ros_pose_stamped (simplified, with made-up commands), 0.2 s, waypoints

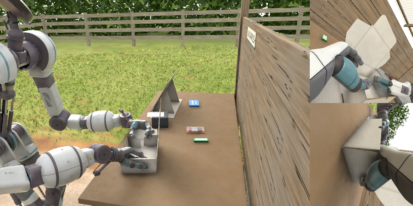R 670 -105 40, 84 4 -54, -5 100 0, 4, tips 11 45 151, 30 68 151, 6 69 152. L 616 122 86, 7 -98 -18, -98 -4 -19, 57, tips 29 -23 153, 30 -99 155, 8 -101 155. Base. Camera 865 -1166 758, -11 93 -34, 99 11 -3
right_pose: {position: {x: 0.6696, y: -0.1050, z: 0.0401}, orientation: {x: -0.021, y: 0.878, z: 0.013, w: 0.478}}
right_gripper: {position: 0.0035}
right_thumb: {thumb_x: 0.0112, thumb_y: 0.0447, thumb_z: 0.1507}
right_index: {index_x: 0.0298, index_y: 0.0680, index_z: 0.1512}
right_middle: {middle_x: 0.0057, middle_y: 0.0692, middle_z: 0.1517}
left_pose: {position: {x: 0.6155, y: 0.1215, z: 0.0861}, orientation: {x: 0.508, y: -0.574, z: 0.511, w: 0.390}}
left_gripper: {position: 0.0566}
left_thumb: {thumb_x: 0.0291, thumb_y: -0.0231, thumb_z: 0.1534}
left_index: {index_x: 0.0300, index_y: -0.0989, index_z: 0.1549}
left_middle: {middle_x: 0.0077, middle_y: -0.1013, middle_z: 0.1548}
base: {forward: 0.0000, left: 0.0000, turn_left: 0.000}

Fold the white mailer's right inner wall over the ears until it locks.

right_pose: {position: {x: 0.6722, y: -0.1011, z: 0.0227}, orientation: {x: -0.029, y: 0.870, z: 0.015, w: 0.493}}
right_gripper: {position: 0.0000}
right_thumb: {thumb_x: 0.0244, thumb_y: 0.0725, thumb_z: 0.1401}
right_index: {index_x: 0.0297, index_y: 0.0590, index_z: 0.1473}
right_middle: {middle_x: 0.0064, middle_y: 0.0650, middle_z: 0.1500}
left_pose: {position: {x: 0.6181, y: 0.1211, z: 0.0791}, orientation: {x: 0.510, y: -0.571, z: 0.509, w: 0.393}}
left_gripper: {position: 0.0612}
left_thumb: {thumb_x: 0.0210, thumb_y: -0.0179, thumb_z: 0.1533}
left_index: {index_x: 0.0300, index_y: -0.0991, index_z: 0.1549}
left_middle: {middle_x: 0.0055, middle_y: -0.0989, middle_z: 0.1548}
